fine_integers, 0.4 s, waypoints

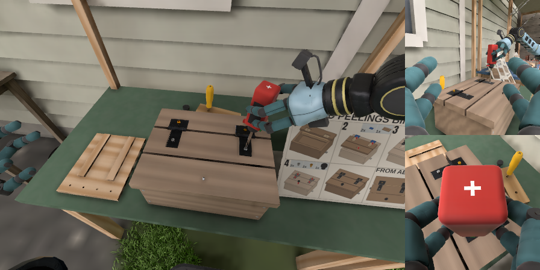R 452 -76 312, 41 68 -61, 86 -50 2, 35, tips 19 -26 130, 19 26 131, -19 26 131, -19 -26 131. L 276 375 314, 54 -78 30, -82 -57 0, 80, tips 19 48 131, 19 -48 131, -19 -48 131, -19 48 131. Base. Head 8 49. Camera 127 12 582, 65 9 -76, 14 -99 0
45213,-7576,31227,-21591,-12522,-10698,3527,1882,-2569,13007,1857,2578,13070,-1857,2594,13095,-1857,-2557,13070,27601,37520,31352,13408,-7054,18314,7966,1863,4792,13090,1857,-4794,13081,-1857,-4772,13094,-1857,4765,13102,0,0,0,1384,8560

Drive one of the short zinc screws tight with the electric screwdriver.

45213,-7576,30827,-21597,-12628,-10551,2155,1871,-336,12247,1857,-903,11450,-1857,-927,11464,-1857,850,11570,27729,37536,31330,13413,-7048,18307,7916,1862,4801,13090,1857,-4747,13134,-1857,-4829,13147,-1857,4817,13151,-14,-34,0,1381,8559
